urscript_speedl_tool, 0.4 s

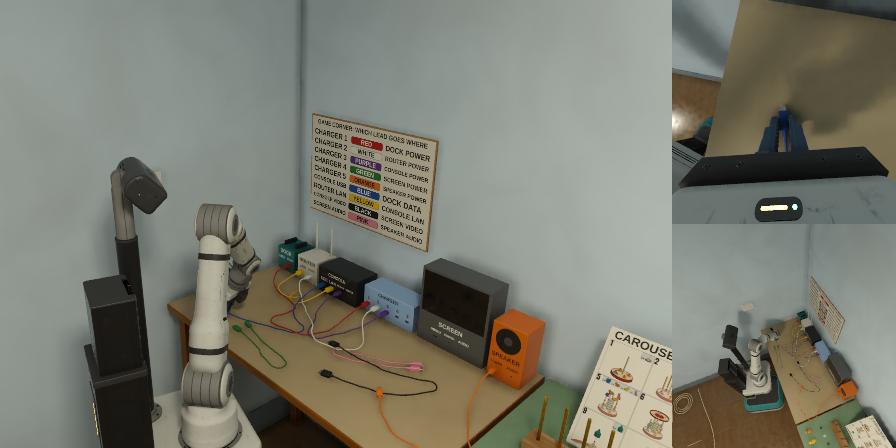R -338 955 1668, -38 90 22, 50 -1 87, 14. Base. Camera 970, 1 36 93, 100 -3 0

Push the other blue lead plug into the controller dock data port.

speedl(in_tool([0.017, 0.013, -0.036, -0.03, 0.00, 0.08]), a=5)
rq_move(240)
set_base([0.000, 0.000, 0.000])
